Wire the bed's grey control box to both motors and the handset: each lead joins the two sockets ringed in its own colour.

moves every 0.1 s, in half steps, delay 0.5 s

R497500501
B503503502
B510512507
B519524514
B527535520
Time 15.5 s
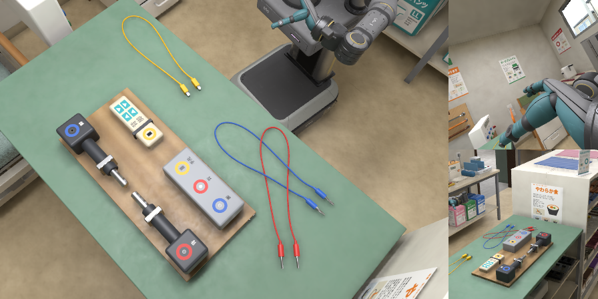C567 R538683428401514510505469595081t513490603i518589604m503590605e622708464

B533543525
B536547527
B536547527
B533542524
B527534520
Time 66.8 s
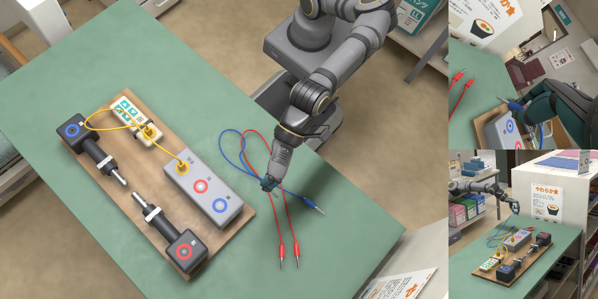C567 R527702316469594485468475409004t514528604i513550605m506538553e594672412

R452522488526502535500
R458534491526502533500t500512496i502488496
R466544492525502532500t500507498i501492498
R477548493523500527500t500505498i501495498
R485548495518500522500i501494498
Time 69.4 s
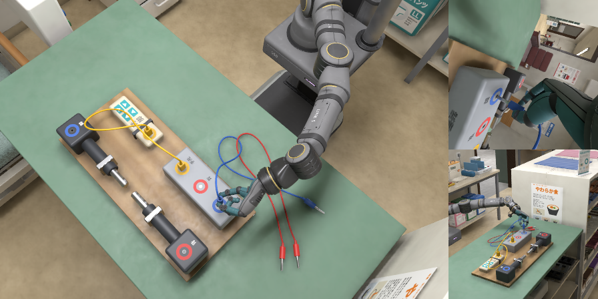C567 R503717311417550525474505403004t514528604i513551605m506538554e575700398

hold
hold
Rt500510498i502490497
R498500499t500513496i502487495
R499504502
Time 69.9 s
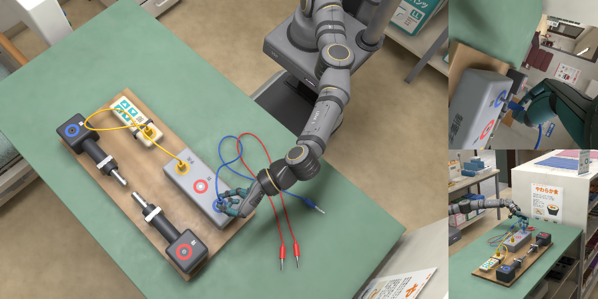C567 R503719311417550525474505403004t514528604i513551605m506538554e576701397

R499508502t500513496i502486495m500500499
R499510502
R499512502t501516494i503484494e504514497
R496514503t502519493i503480492
R496516503t503521491i504478490
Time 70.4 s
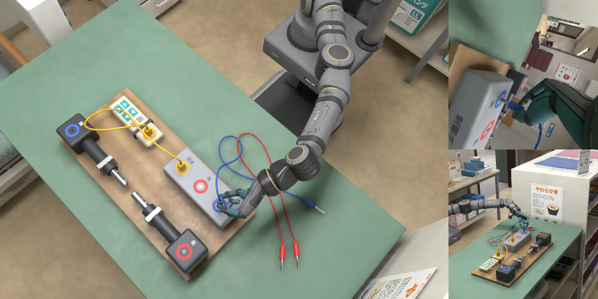C567 R504720311417550524475505403004t513528604i513550605m506538554e576701397

R498514504t503523489i502474487
R498518504t503526488i499472485
R498518504t505527487i504471485
R496518503i505472485
R496520503t508528486
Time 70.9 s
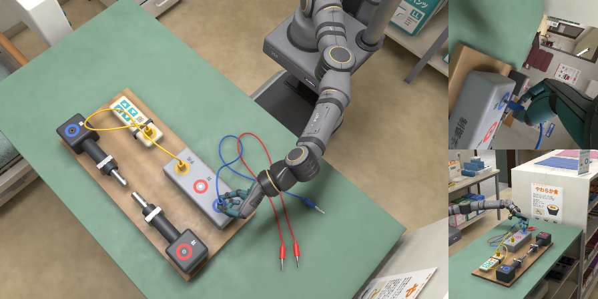C567 R504721311416549524475504403003t513529604i519551606m506538553e577703397

R495522502
R495526502
R495524502
R496520503
R496516503
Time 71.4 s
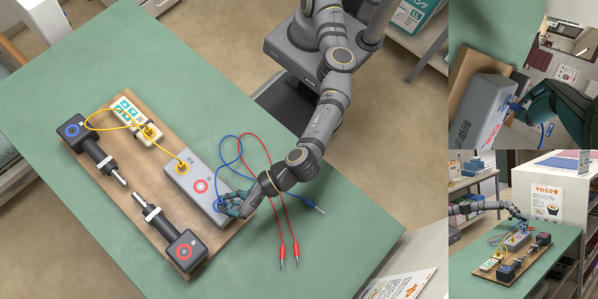C567 R504723311416549524475504403002t510529604i513550605m506538553e578704397

R496516503
hold
hold
R495506502t506527487
R495498502
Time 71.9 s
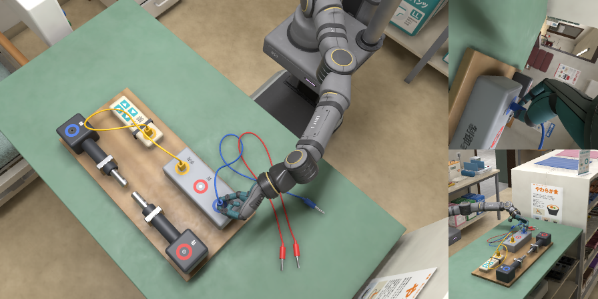C567 R504726311416549524475504403002t510530604i513550605m506538553e578706397

R495492502
R496490503
R496490503
Rt504525488i505474487
Rt503527486i505472485
R498494504
hold
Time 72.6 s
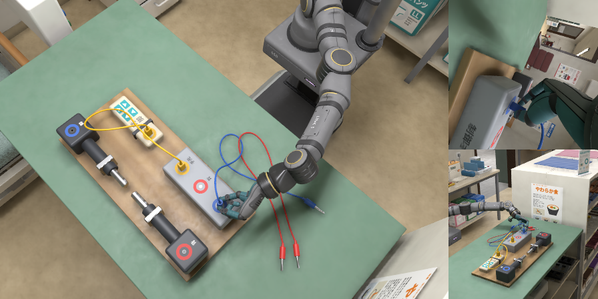C567 R504725311417550524475504403002t511529604i513550605m506538553e578705397

Rt501521491i503478490
R498496504t501507498i501492498
R498498504t500499500i499500500
Ri499501500
R499502502t499498500i499501500
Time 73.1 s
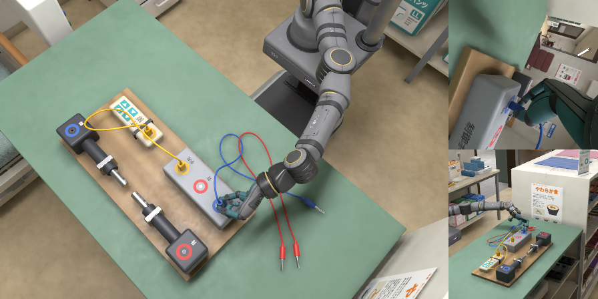C567 R504725311417550524475505403002t513530604i514550605m506538553e578705397

Rt499498500i500501500
Rt499494500i500505499m500500501
Rt500493500i500507499m500499505
Ri499505499m500498506
Ri499502500m500499506
Rm499500505
hold
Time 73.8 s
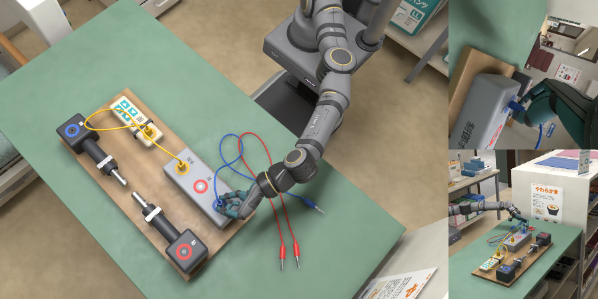C567 R503725311417550524474505403007t513527604i513553606m506538553e578705397

R501496503i500499500
R513486500
R528472498m500500501
R546456498
R557444501
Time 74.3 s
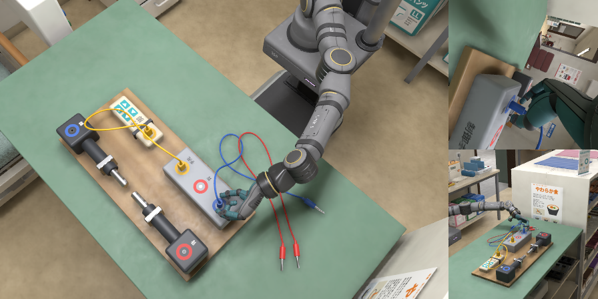C567 R504725311417550525474505403015t513520604i513559605m506536560e578705397

R567434508
R572430517
R572426526
R567426532
R552432530e547474518
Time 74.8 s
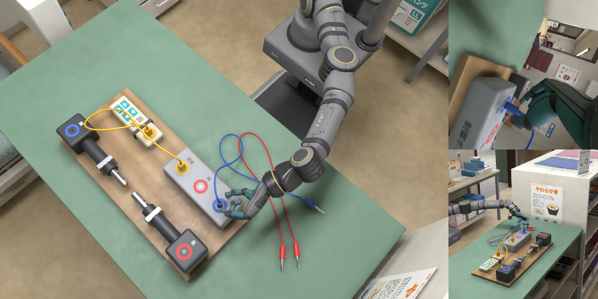C567 R508721310417550524475505403015t513520604i513559605m505536562e580703397

R537442525
R519456516
R509468509
hold
R499492502
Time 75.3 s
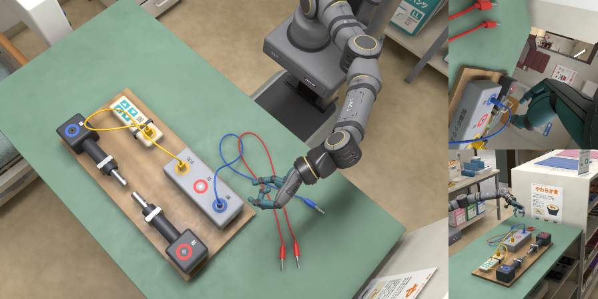C567 R524705314417550524475505403015t513520604i513559605m505536562e593695401

hold
hold
B503502500
B512508500
B525517500
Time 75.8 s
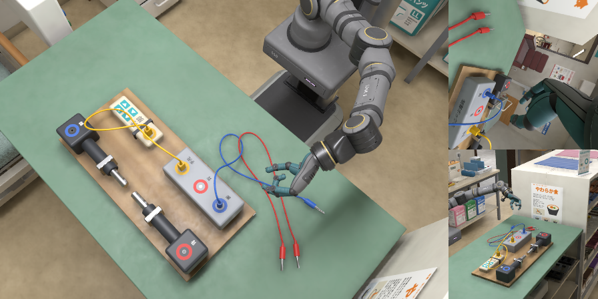C567 R529696317417550524475505403015t513520604i513559605m505536562e597692403

B537525500
B545530500
B548532499
B547531499
B541528500
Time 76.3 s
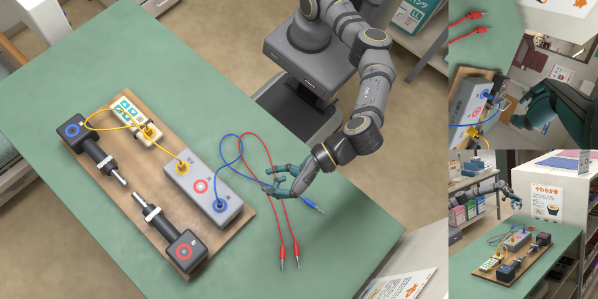C567 R529695314417550524475504403015t513520604i513559605m505536562e596692401

B531521500
B519512500
R499494506500500500500
R499496506
hold
